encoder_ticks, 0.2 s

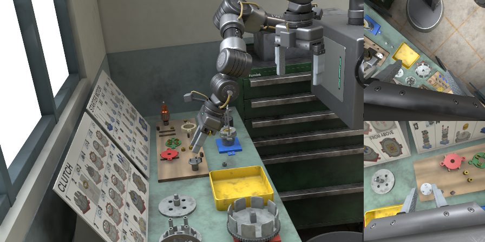R joints 113 -14 -118 88 -63 -6 12, 578 62 897, 50 0 -87, 1 -100 0, 38. L joints 162 41 -113 130 -77 58 -157, 320 271 1160, 0 0 -100, -47 88 0, 110. Torso joints 637. Base. Camera 638 1266 1490, -2 -92 -39, -99 6 -10
3339,1893,702,3049,1333,1985,2180,38,3895,2510,766,3525,1167,2708,259,110,637,0,0,2048

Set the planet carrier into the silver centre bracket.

3332,1894,698,3048,1337,1979,2178,38,3895,2510,766,3525,1167,2707,258,110,637,0,0,2048
